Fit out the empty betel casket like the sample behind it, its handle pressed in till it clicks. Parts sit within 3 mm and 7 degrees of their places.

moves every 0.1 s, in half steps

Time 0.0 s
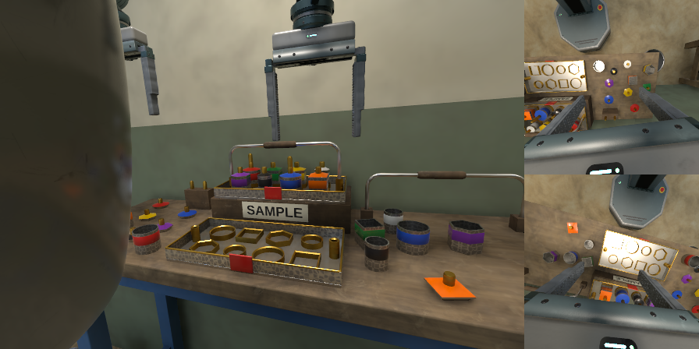C511 R522506363500600500403500524128e595452320 L422490398500600500403500524128e341434376

R499498498500500500460 L499498498500500500460
R504506495500502500460 L494510501500500500460
R513520490500506500460 L485530506500502500460
R524540482500512500464 L475556512500502500461
R535556476500516500500 L464578518
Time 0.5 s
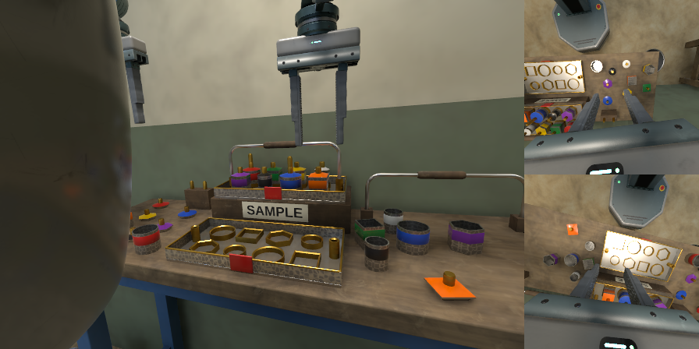C511 R525510361500600500404500528051e596453319 L420495400500600500403500525056e340437376

R542566472500520500500 L457596522500504500500
R547574469500522500500 L452606525
R549576468500524500500 L449610524500504500500e461560492
R549578468500524500500 L448612526502504499500
R549578468500524500500 L447612525502506499500
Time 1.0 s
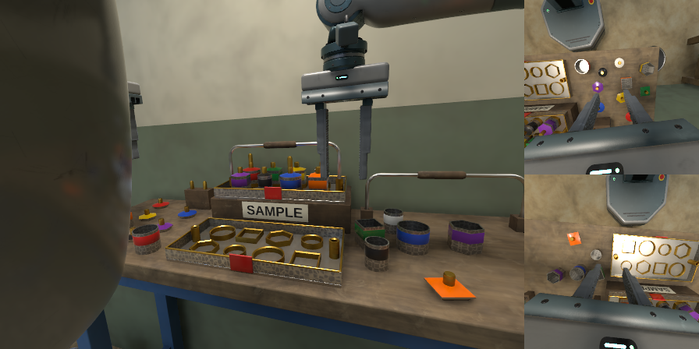C511 R534525356500600500410500543052e603462309 L411516405500600499404500527056e332449375

R548580467500522500500e530538442 L448614526
R547578469500522500500 L450612525501504502500
R543576471500522500500 L452610525501504502500e480552493
R538570474502520499500 L457600522e485542494
R533564477501518497500 L464588518502504499500
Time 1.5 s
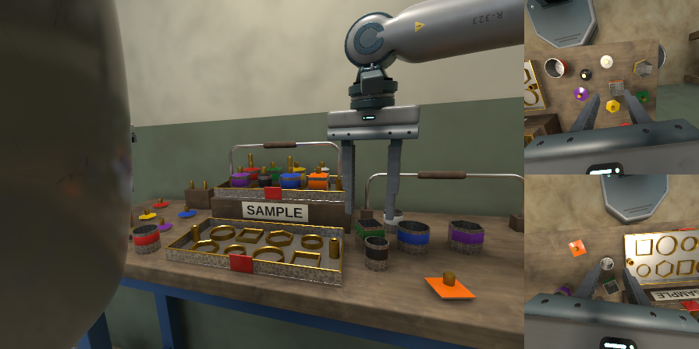C511 R543541350499600500417500556052e609470298 L401539411500600499405500530056e326460372

R523550483500512500500 L475568512
R515536489500508500500 L483548507
R506520494 L490528503
hold
L499504498
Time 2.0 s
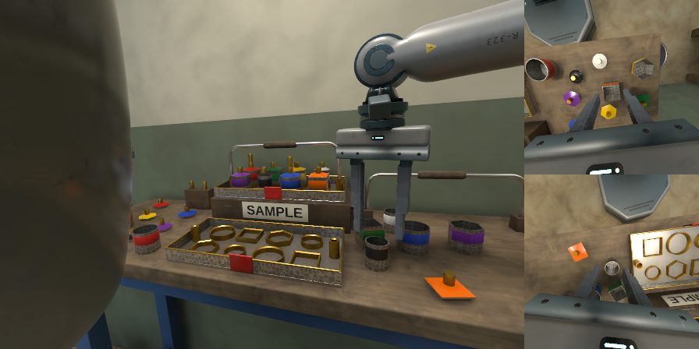C511 R545547349500600500420500559052e610473294 L398547412500600500405500531056e324465371

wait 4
L501496497
hold
hold
hold
L498500497
L498518497
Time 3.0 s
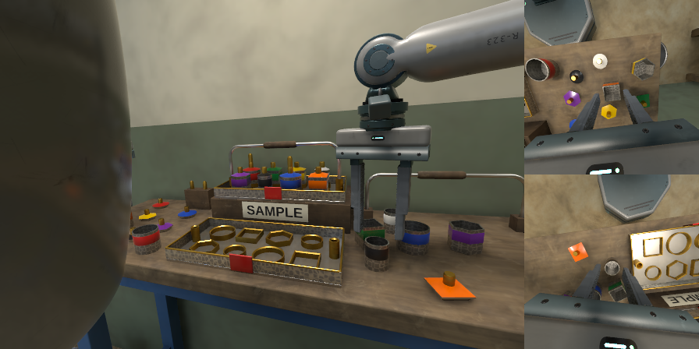C511 R545547349500600500420500559052e610473294 L399547412500600500405500531056e325465371

L498536497500502500500
L499546498
R499498498 L500542500
L500528500
hold
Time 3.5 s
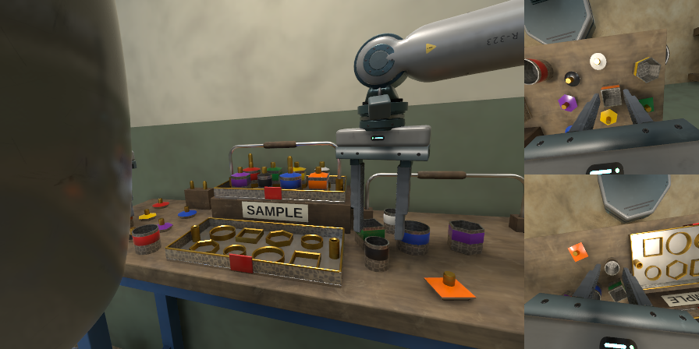C511 R545547349500600500420500559052e610473294 L398554412500600500405500532056e325468372

hold
L501500497500500500460
L501498497500500500460
L501498497500500500460
L499498498500500500490
R501496497 L501494497500500500490
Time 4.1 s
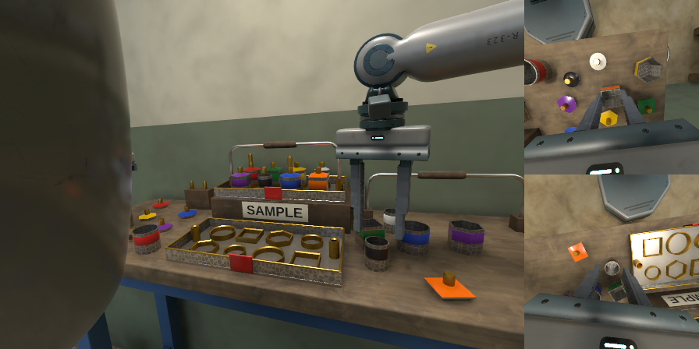C511 R545547349500600500420500559052e610473294 L398555412500600500405500532041e325469372

R510488492 L504474495500500500490
R521476488 L513450490
R534462483 L538432479e522464515
R545450477 L565426464
R550444475 L594436450
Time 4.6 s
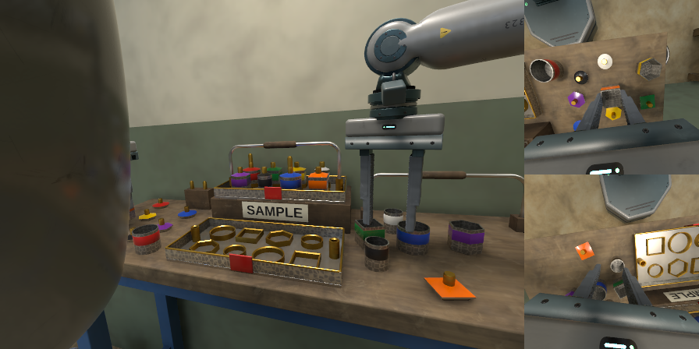C511 R550542347500600500420500559052e612471288 L403546409500600500405500532041e327464373

R554444474499500498500 L609452441
R549448477 L620470436500502500500
R541454479 L625482433e600486556
R530466483 L626492430e606486555
R521476488 L626496430
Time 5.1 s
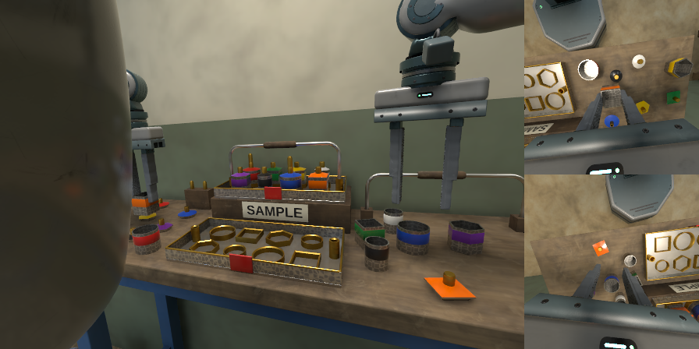C511 R559532343500600500420500559052e614468278 L427540397499600500405499533041e344460384

L626498430
L627500432499502498500
L627500432
L627502432e639496532
L626502430
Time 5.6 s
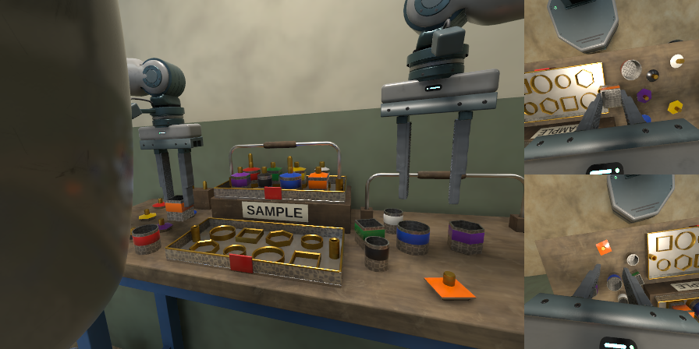C511 R561531342500600500420500559052e614467277 L452540384499600500406499533041e369459393

L626500430
L626500430
L624500431499502498500
L625502433
L625502433
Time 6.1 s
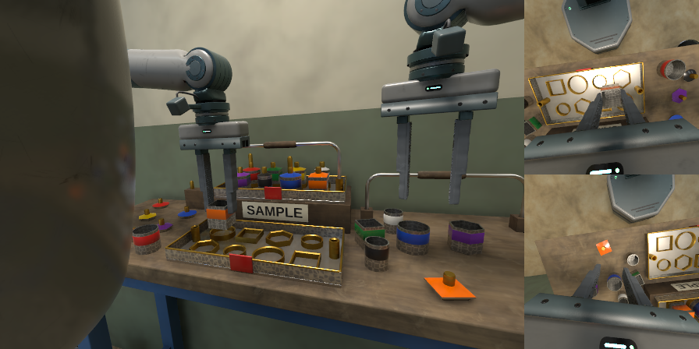C511 R561531342500600500420500559052e614467277 L478541370499600500406499534041e398459395

L627504432e642502480
L626504430e645506472
L622508432e635508466
L615514436
R496498497 L600522445
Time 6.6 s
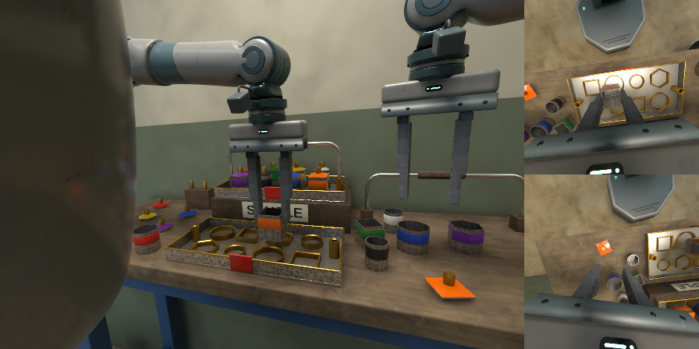C511 R561531342500600500420500559052e614468277 L503543357499600500406499534041e426461390

L580526455
L551528469500502500500
L529526482
L511518491
hold
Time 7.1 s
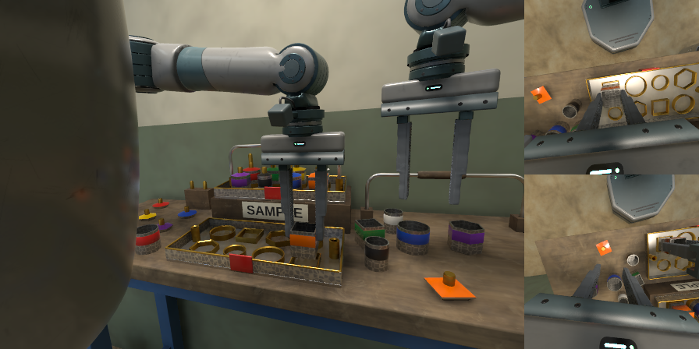C511 R561531342500600500420500559052e614468277 L515548351499600500406499535041e439465385

L499502498501500497500
hold
L497498499
L496498497500500500500
hold
hold
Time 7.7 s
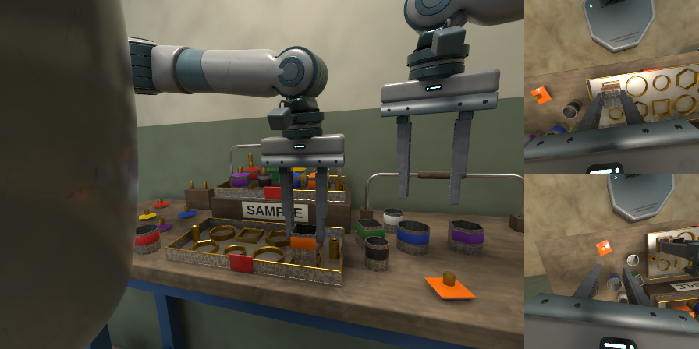C511 R561531342500600500420500559052e614468277 L515549351500600500406500535041e438466385

L497504499
L496510500
L495518498
L497520499
L497520499
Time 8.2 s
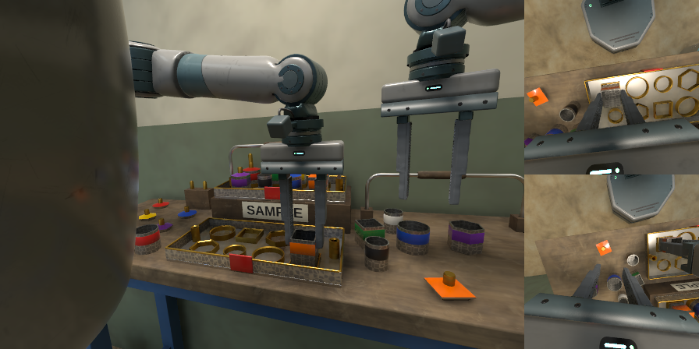C511 R561531342500600500420500559052e614468277 L514552351500600500406500535041e438467385

L499518498
hold
L496506497
hold
hold
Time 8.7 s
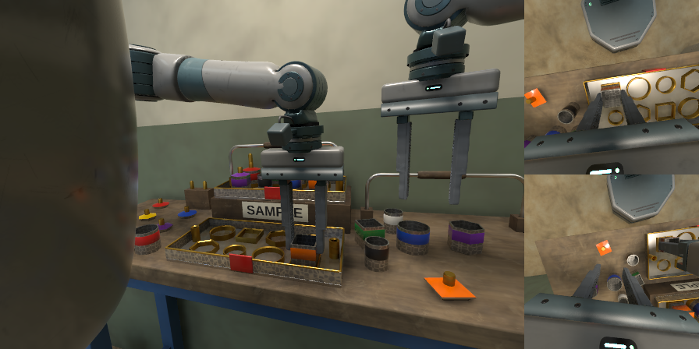C511 R561531342500600500420500559052e614468277 L514554351500600500406500535041e438469385

L497500499500500500510
hold
L497500499
hold
L497484499
L496460497500498500500
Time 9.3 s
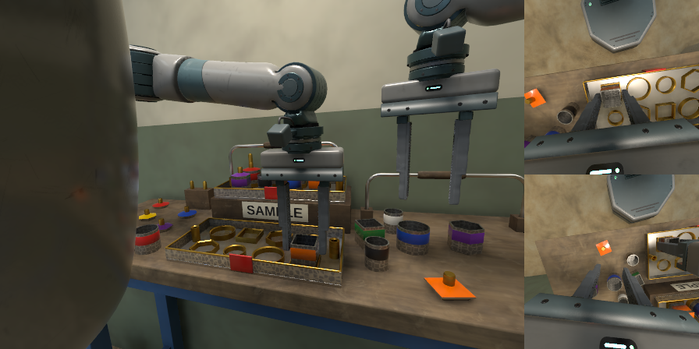C511 R561531342500600500420500559052e614468277 L514554351500600500406500535051e438469385

L480436504500496500500
L450424514500494500500e451446518
L416430526500490500517
L385450536500490500500
L368470542500488500500
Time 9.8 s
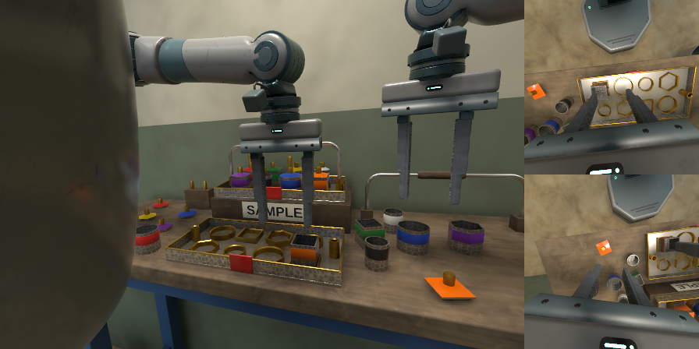C511 R561531342500600500420500559052e614468277 L504541355500600500405500531068e427460389

L360486544500488500500
L358496545498488501500
L356504546499488503500e358494520
R492502502 L356508546499488503500e355498512
R481512506 L355508544501488502500
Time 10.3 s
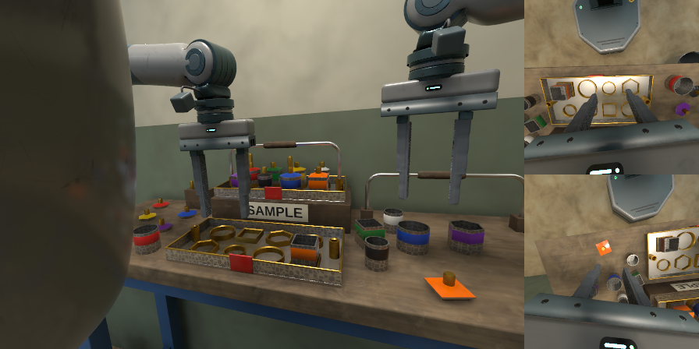C511 R560531342500600500420500559052e614467277 L476540364500600500403500523068e398458395

R466524512 L355510544500488500500
R450536521500500500500 L355510544500488500500
R441544526 L358512545500488500500
R438550528 L361514543499488503500
R443550525 L373516539499488503500e368506464
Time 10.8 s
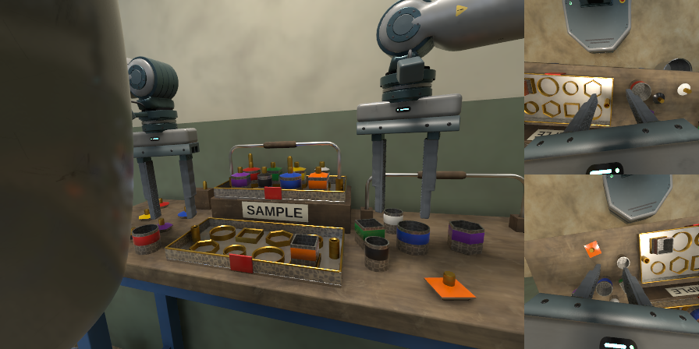C511 R552538346500600500420501559052e612470287 L448543373501600500401501514068e366461392

R451548518e484518553 L390516534501490502500e386508463
R466540512 L415516524501492502500
R479530507 L444518515
R492522502 L470516508
L488510502
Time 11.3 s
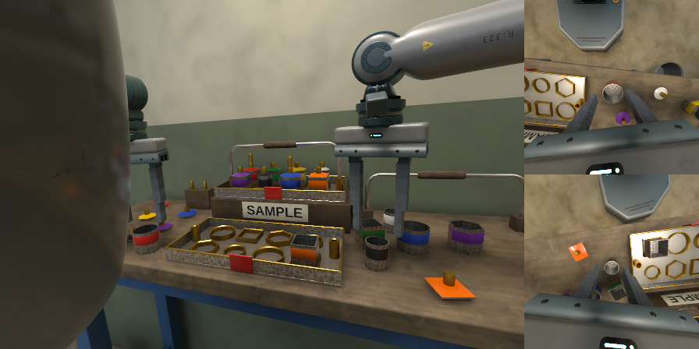C511 R545546349500600499420501559052e610473295 L432547379500600500400500509068e349463386

L496504500
hold
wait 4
L497500499
hold
hold
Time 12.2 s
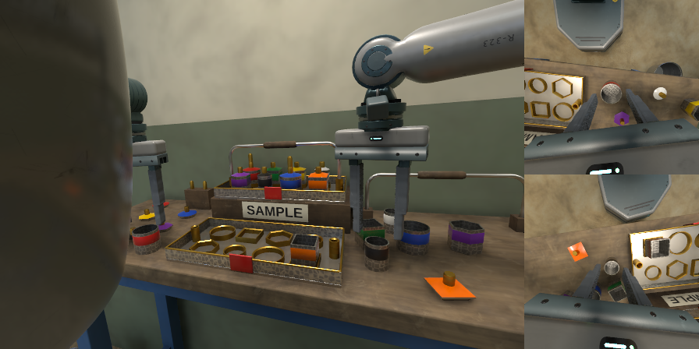C511 R545547349500600500420500559052e610474295 L431548379499600500400499509068e348463386

hold
hold
L501516497
L501534497501500497500
R497498499 L501544497
L500540500
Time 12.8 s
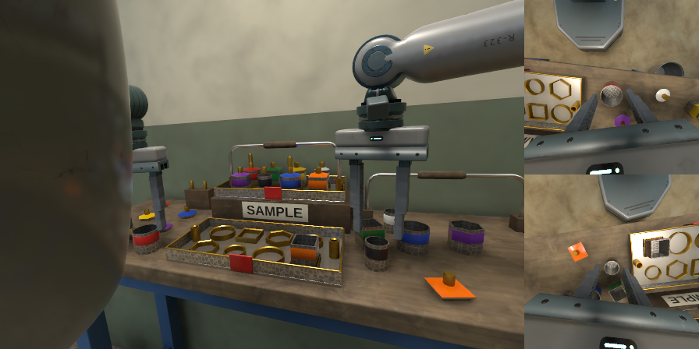C511 R545547349500600500420500559052e610474295 L431552379500600500400500509068e348466386

L499526498
L499514498500500500500
hold
L499500498500500500460
L499498498500500500460
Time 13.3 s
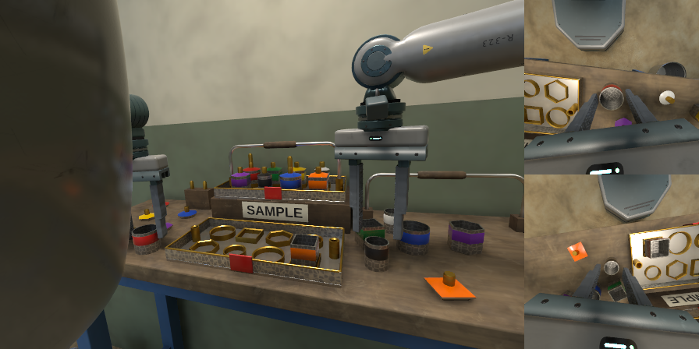C511 R545547349500600500420500559052e610474295 L431555379500600500400500509053e349468386

L499498498500500500460
L499498498500500500490
L500494500500500500490
L504476500500500500490
L513454502
L535436506
